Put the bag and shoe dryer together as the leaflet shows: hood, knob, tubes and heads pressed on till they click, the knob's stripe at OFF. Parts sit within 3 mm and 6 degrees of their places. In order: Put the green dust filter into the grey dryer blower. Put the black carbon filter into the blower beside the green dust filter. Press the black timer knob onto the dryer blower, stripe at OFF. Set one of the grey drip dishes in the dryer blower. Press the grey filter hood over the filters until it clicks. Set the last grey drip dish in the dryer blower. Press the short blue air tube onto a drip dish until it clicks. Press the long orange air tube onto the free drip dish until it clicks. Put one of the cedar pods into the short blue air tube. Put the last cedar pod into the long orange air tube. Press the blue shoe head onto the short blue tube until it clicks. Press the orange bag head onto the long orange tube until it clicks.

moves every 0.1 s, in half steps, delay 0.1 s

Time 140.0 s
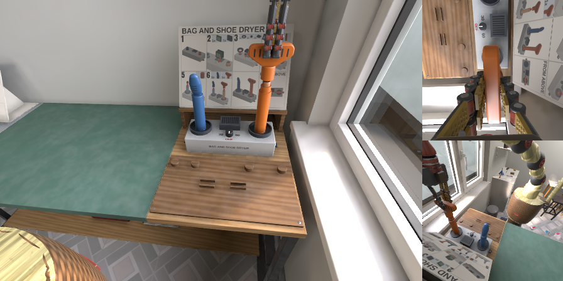C541 R541546398501600500512500599021e467476320

hold
R493496495
hold
hold
hold
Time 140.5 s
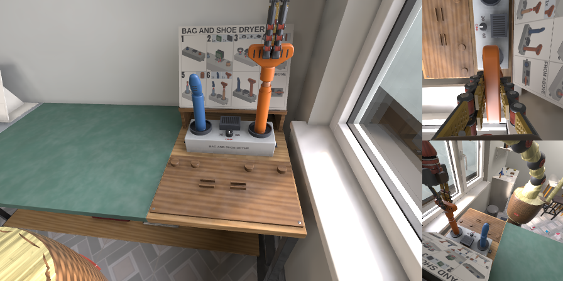C541 R540546397501600500512500599021e467475320

R496498497
R498500498
R499504496
R497506493504500499500
R495506493
R495504493506500499500
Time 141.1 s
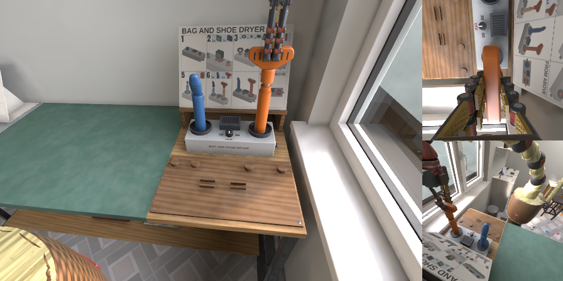C541 R541548397501600501512499599021e467475319

R495506493
R495508493504500499500
R497506495504500499500
R497506495
R496504497
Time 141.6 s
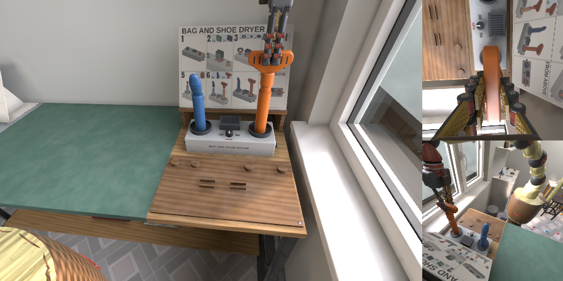C541 R541550396502600505512495599021e466472317

R496502501
hold
R496496501
R496496501
R498498502498500500500
